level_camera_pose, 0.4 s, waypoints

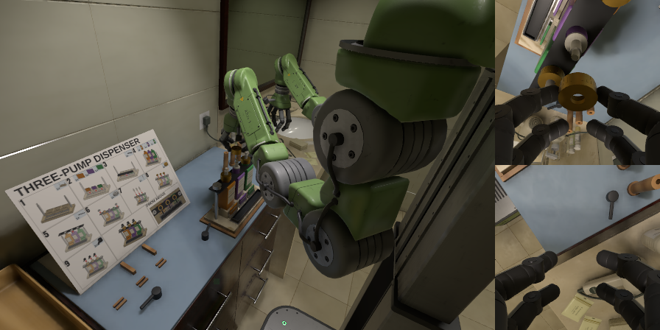R 161 423 1025, -1 100 -1, -55 0 83, 36, tips 19 -26 147, 18 26 146, -18 27 146, -18 -26 147. L -6 402 781, -1 92 39, -100 0 -3, 31, tips 18 23 147, 18 -23 147, -18 -16 145, -18 17 145. Base. Camera 650, 4 52 85, 100 -8 0
R540606506499600499445500583036t500500500i500500500m500500500r500500500 L498600445499592539400500497031t500500500i500500500m500500500r500500500 B500500500

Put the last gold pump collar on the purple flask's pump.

R540606506499600500445500583037 L499601444499592539400500497016t500493498i500510497m500504499r500496499
